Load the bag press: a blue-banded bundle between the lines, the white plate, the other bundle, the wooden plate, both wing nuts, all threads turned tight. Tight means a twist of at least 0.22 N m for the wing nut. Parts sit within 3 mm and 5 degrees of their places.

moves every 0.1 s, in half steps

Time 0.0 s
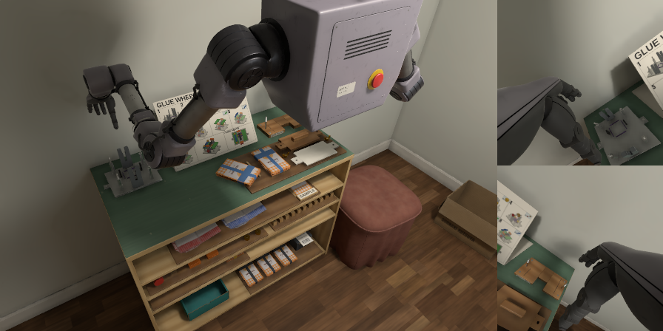C541 R571655585500600500446500584096t515488623i526605624m505606625r484606622l460602603e633635506 L379665496500600500554500416096t515512623i526395624m505394625r484394622l460398603e445641420

hold
B498499503
B494497512
B488494524
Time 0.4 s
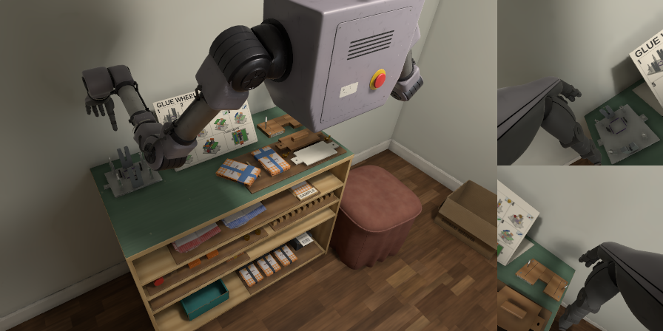C541 R569655585500600500444500583096t515488623i526605624m505606625r484606622l460602603e633635506 L379665491500600500556500417096t515512623i526395624m505394625r484394622l460398603e447641418

B482490535
B476487545
B472484555
B468481564
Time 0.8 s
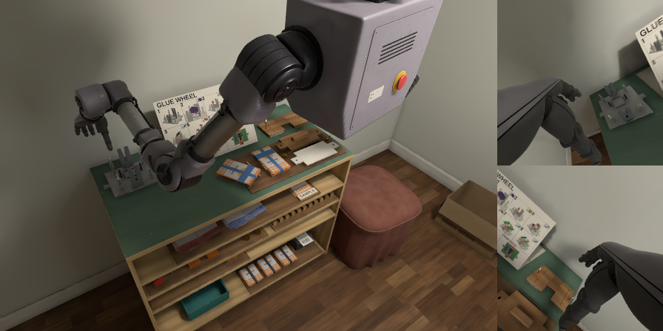C541 R559655581500600500435500576096t515488623i526605624m505606625r484606622l460602603e632635512 L382665465500600500565500424096t515512623i526395624m505394625r484394622l460398603e459641400

B465479570
B463478574
B462478575
B462478576
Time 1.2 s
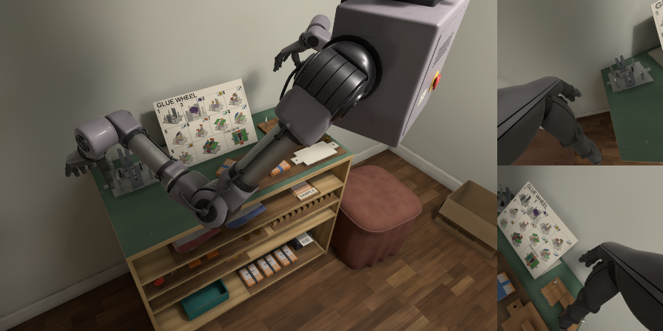C541 R539655570500600500418500557096t515488623i526605624m505606625r484606622l460602603e628635520 L397665414500600500582500443096t515512623i526395624m505394625r484394622l460398603e484641373

B462477576
B464478573
B466480570
B470483561
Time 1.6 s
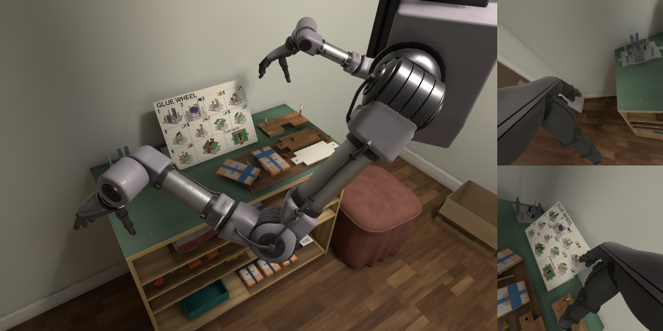C541 R525655557500600500407500538096t515488623i526605624m505606625r484606622l460602603e622635528 L420665374500600500593500462096t515512623i526395624m505394625r484394622l460398603e515641352

B473484554
B477487545
B482490535
B488494523
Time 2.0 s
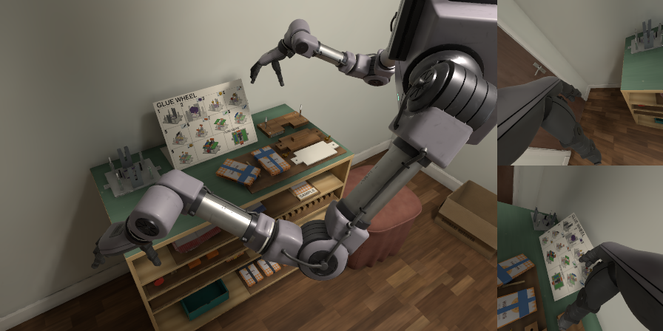C541 R519655549500600500403500526096t515488623i526605624m505606625r484606622l460602603e618635532 L438665353500600500597500474096t515512623i526395624m505394625r484394622l460398603e536641343

B494497511
hold
hold
hold
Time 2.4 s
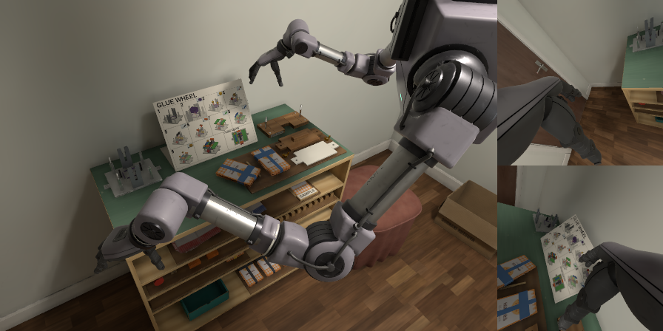C541 R518655548500600500403500525096t515488623i526605624m505606625r484606622l460602603e618635533 L439665352500600500597500475096t515512623i526395624m505394625r484394622l460398603e539641342

hold
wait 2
R500506500e500506500 L500506500e500506500
R500522500e500522500 L500522500e500522500
R500538500e500538500 L500538500e500536500
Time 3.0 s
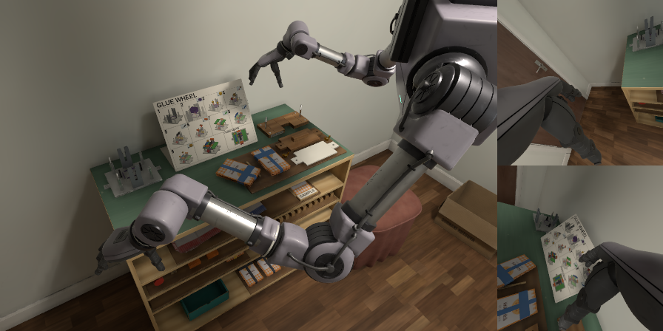C541 R518657548500600500403500525096t515488623i526605624m505606625r484606622l460602603e618637533 L439667352500600500597500475096t515512623i526395624m505394625r484394622l460398603e539643342

R500546500e501544497 L500546500e500544500
R500546500e501546497 L500546500e503544501
R500540500e500540500 L500540500e502542499
R500528500e500532504 L500528500e499534498
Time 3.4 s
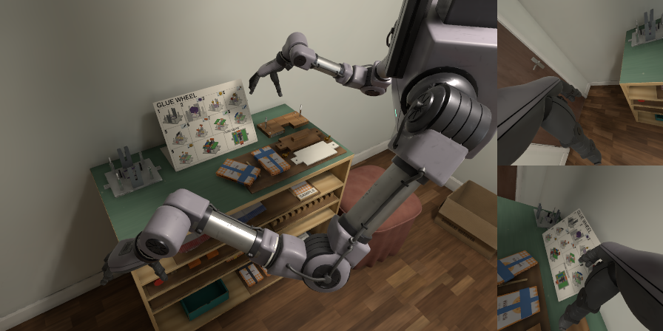C541 R518667548500600500403500525096t515488623i526605624m505606625r484606622l460602603e618647533 L439677352500600500597500475096t515512623i526395624m505394625r484394622l460398603e540652342

hold
hold
L500500500
hold
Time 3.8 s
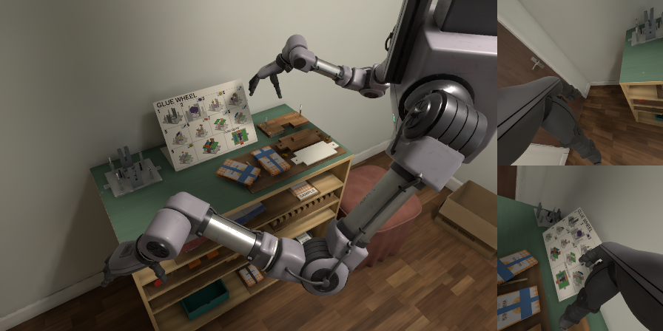C541 R518668548500600500403500525096t515488623i526605624m505606625r484606622l460602603e618649533 L439678352500600500597500475096t515512623i526395624m505394625r484394622l460398603e539654342

hold
R494514490499492498500
R486526480499484498500
R480538470499476498500
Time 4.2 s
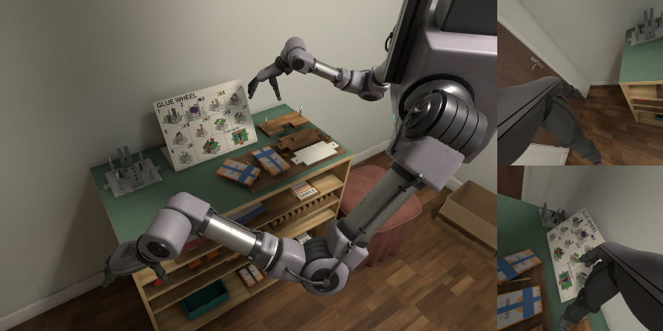C541 R517670547501600500402501521096t515488623i526605624m505606625r484606622l460602603e616651530 L439678352500600500597500475096t515512623i526395624m505394625r484394622l460398603e539654342

R475546466500470496500
R473552463500466496500
R472552461500464496500
R471554459500464496500
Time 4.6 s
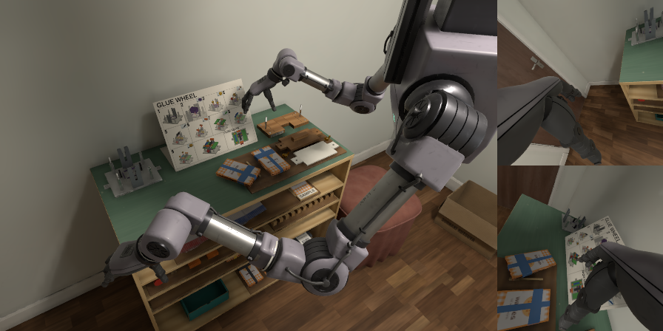C541 R511682538505600500400504494096t515488623i526605624m505606625r484606622l460602603e607659520 L439678352500600500597500475096t515512623i526395624m505394625r484394622l460398603e539654342

R472552461500466496500
R471554459500464496500
R472554461500464496500
R472552461498466497500
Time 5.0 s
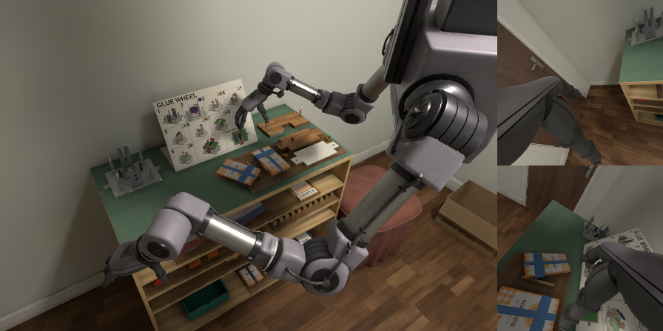C541 R505694529508600501406508467096t515488623i526605624m505606625r484606622l460602603e596662510 L439678352500600500597500475096t515512623i526395624m505394625r484394622l460398603e539654342

R472552461498466497500
R472554461500466496500
R472554461500466496500
R472552461500466496500
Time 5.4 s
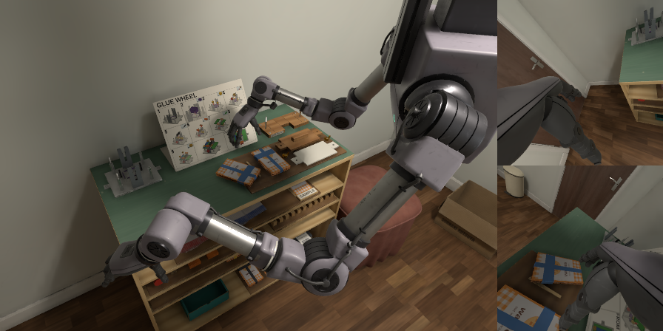C541 R499706520511599502418510444096t515488623i526605624m505606625r484606622l460602603e584662501 L439678352500600500597500475096t515512623i526395624m505394625r484394622l460398603e539654342

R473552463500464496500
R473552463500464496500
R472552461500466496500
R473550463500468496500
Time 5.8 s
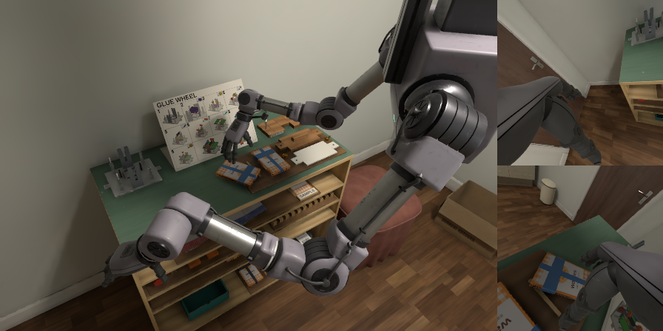C541 R493718512514599505436513424096t515488623i526605624m505606625r484606622l460602603e571658495 L439678352500600500597500475096t515512623i526395624m505394625r484394622l460398603e539654342

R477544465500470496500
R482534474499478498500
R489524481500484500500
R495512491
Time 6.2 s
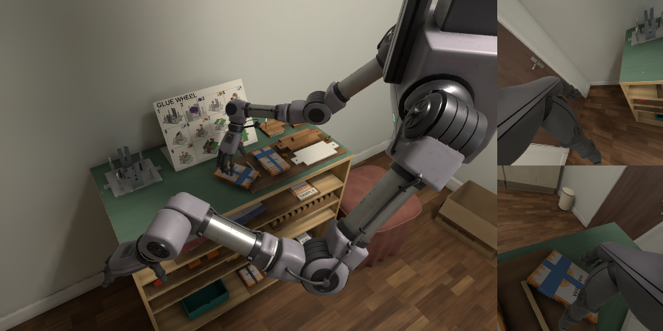C541 R489726506515599507452513414096t515488623i526605624m505606625r484606622l460602603e560651493 L439678352500600500597500475096t515512623i526395624m505394625r484394622l460398603e539654342

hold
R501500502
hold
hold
